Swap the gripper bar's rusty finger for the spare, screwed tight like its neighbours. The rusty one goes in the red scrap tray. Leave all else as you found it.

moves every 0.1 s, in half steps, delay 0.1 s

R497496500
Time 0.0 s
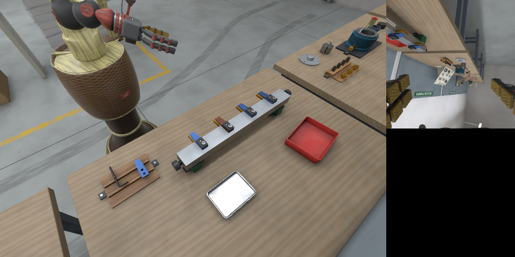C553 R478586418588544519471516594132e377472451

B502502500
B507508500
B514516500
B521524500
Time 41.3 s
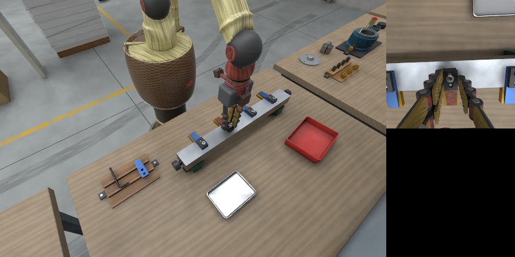C553 R528626350500600500419500441026e488493423

hold
hold
R499498501
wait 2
R499484501
R499470501
R499458501
R496450502
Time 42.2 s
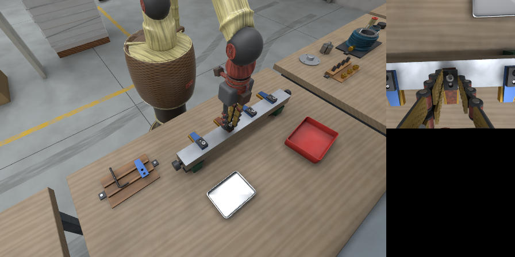C553 R528624350500600500419500441025e487492424

R486434495
R468422487
R438420472
R409432459
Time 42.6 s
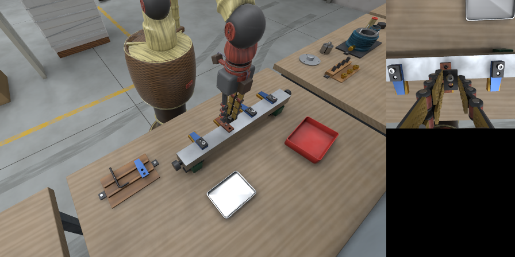C553 R525611348500600500419500441025e483487428

R391452447
R382474445
R381494443
R382508445
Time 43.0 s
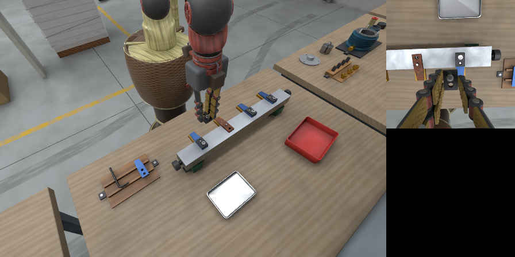C553 R503601338501600500419501441025e473484427

R382522447
R384534449
R388548450
R394560453
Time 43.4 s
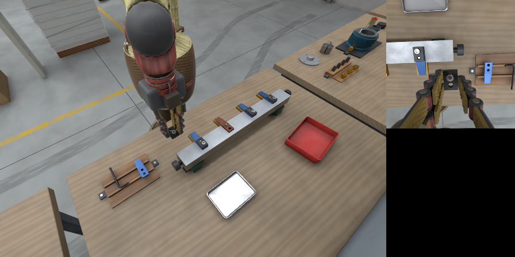C553 R479605327501600500419501441025e464488419

R402574455
R415586462
R437590474
R460584484
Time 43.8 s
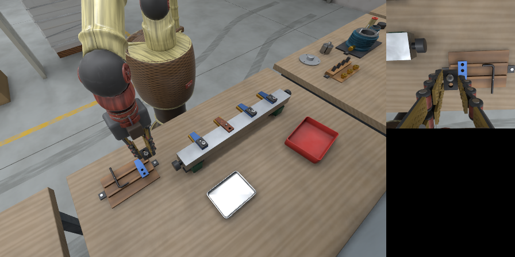C553 R458621317500600501419501441025e456498407

R481564494
R494544500
R500524503
R500514503
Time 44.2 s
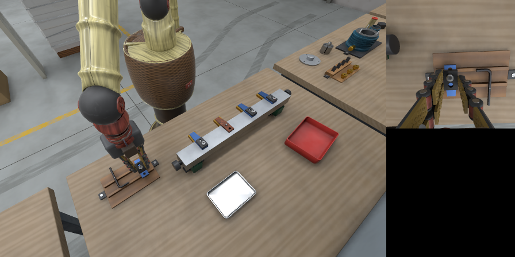C553 R452635314500600500419500441025e454505400

R499510501
R497510503
hold
hold
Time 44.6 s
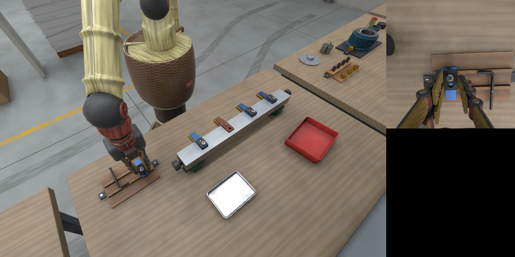C553 R452639314500600500419500441025e454507399

hold
hold
hold
R501504501
R503510503
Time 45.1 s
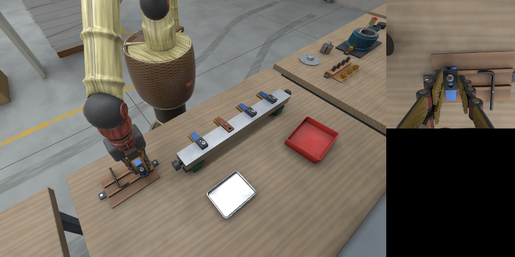C553 R452639314500600500419500441025e454507399

R502514504
R499512504
R499510504
R499510504500500500518
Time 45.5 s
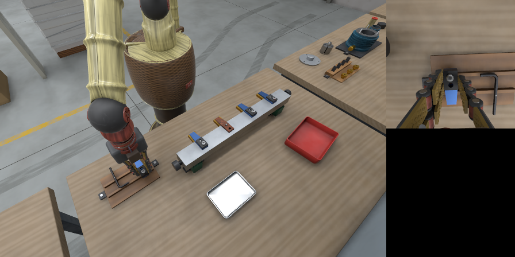C553 R452642314500600500419500441025e454509398

hold
hold
hold
hold
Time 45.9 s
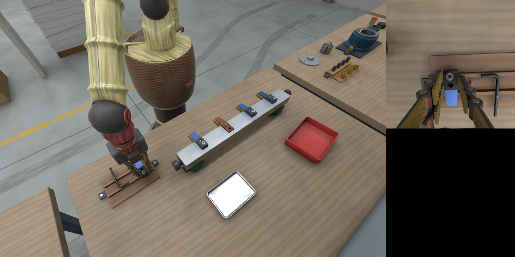C553 R452644314500600500419500441026e454510397

R500498503
hold
hold
hold
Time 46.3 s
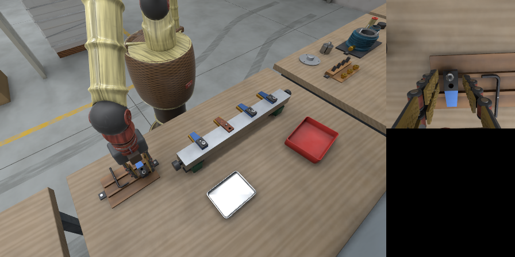C553 R452644314500600500419500441043e454510397

hold
R499476501
R500454503499500499500
R503434503496500499500
R510424510490500499500
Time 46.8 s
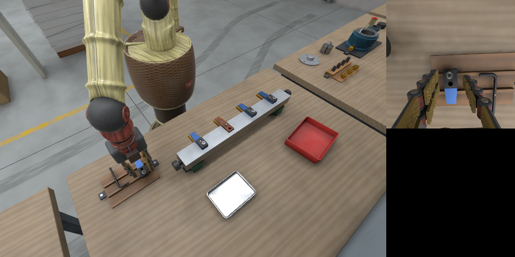C553 R452640314500600499419500441043e454508399

R530404515477500498500
R552392527467500494500
R575392540463500493500
R591404546463500490500
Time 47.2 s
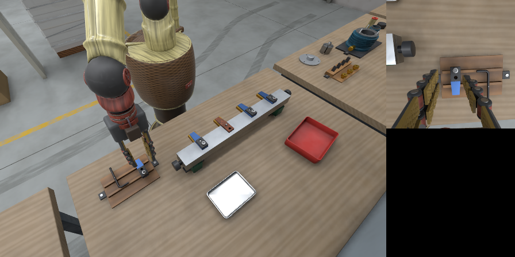C553 R458622317502599484419492442043e456493414

R605422552469498490500
R612438553477498489500
R618452555488498489500
R619464560498498490500
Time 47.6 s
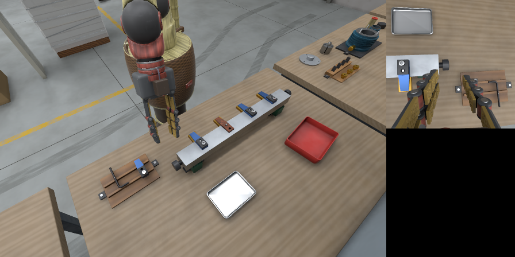C553 R480605327508592461419483444044e462480438

R624480564510498495500
R625494565520498499500
R623518565534498504500
R614538563543500510500
